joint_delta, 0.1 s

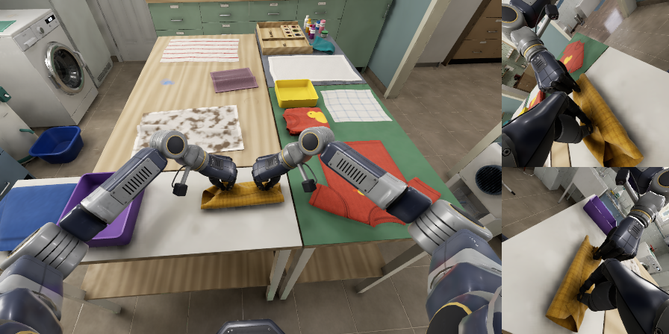R joints 37 58 -79 79 83 -65 -60, 516 -68 42, 15 0 -99, 0 100 0, 0, tips 15 38 125, 17 52 126, 7 45 63, -10 43 56, -22 42 51. L joints 33 54 -72 78 77 -69 -60, 518 52 46, 15 -1 -99, 0 100 -1, 0, tips 15 -40 125, 16 -53 126, 6 -45 63, -10 -43 56, -22 -42 51. Torso joints 623. Base. Camera 110 -4 620, 65 -3 -76, -5 -100 0

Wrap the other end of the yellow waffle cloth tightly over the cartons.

R493490499478498510482500t503531485i506470484m500499501r500500500l501499501 L496493488478502516482500t503469485i506530484m500500500r500500500l500500500 B500500500
